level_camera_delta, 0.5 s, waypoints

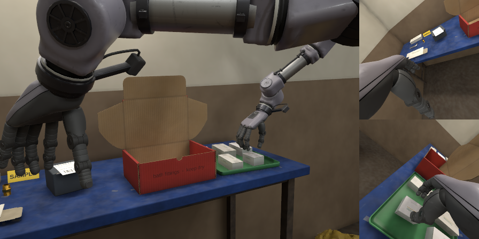R 285 292 1083, 0 100 0, -91 0 -42, 47, tips 15 19 124, 23 80 125, 5 84 125, -14 85 122, -36 85 109. L -174 134 388, 0 100 0, 79 0 -61, 96, tips 15 12 123, 26 -105 124, 5 -106 125, -16 -106 122, -40 -102 103. Base. Camera 367, 0 16 99, 100 3 0

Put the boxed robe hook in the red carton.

R500514500500500500513t500489500i500504499m500501500r500500500l500500500 L500500500 B500500500
